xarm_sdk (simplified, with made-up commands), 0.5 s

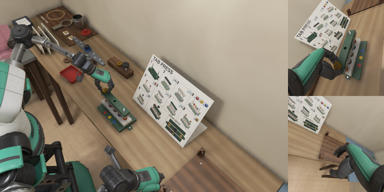R 440 -410 259, 0 0 -100, 100 -1 0, 50, tips 15 14 124, 24 79 126, 7 79 126, -10 40 66, -21 39 59. L 469 171 141, 0 0 -100, -89 45 0, 21, tips 15 -28 124, 23 -65 125, 6 -64 125, -10 -43 56, -22 -42 51. Base. Camera 313 -658 1064, 27 58 -77, 91 -42 0
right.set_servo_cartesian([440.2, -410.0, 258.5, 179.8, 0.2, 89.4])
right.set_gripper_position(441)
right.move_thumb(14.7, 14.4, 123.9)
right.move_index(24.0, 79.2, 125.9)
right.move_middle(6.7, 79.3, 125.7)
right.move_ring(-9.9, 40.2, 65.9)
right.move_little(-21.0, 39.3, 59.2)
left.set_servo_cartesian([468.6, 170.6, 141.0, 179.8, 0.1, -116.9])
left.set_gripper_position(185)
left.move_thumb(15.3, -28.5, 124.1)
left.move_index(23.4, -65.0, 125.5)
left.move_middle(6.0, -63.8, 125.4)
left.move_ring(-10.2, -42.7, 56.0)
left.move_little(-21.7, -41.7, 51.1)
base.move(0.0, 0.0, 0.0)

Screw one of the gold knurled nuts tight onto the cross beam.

right.set_servo_cartesian([439.7, -410.9, 258.4, 179.7, 0.2, 89.4])
right.set_gripper_position(442)
right.move_thumb(14.5, 14.5, 123.9)
right.move_index(24.0, 79.3, 125.9)
right.move_ring(-10.0, 40.1, 65.9)
right.move_little(-21.1, 39.3, 59.0)
left.set_servo_cartesian([466.6, 169.3, 140.9, 179.5, -0.3, -169.6])
left.set_gripper_position(54)
left.move_thumb(16.8, -45.4, 119.3)
left.move_index(22.2, -53.9, 122.4)
left.move_middle(6.0, -56.1, 122.3)
left.move_ring(-10.2, -43.1, 55.6)
left.move_little(-21.3, -41.7, 51.8)
base.move(-0.2, 0.1, 0.0)
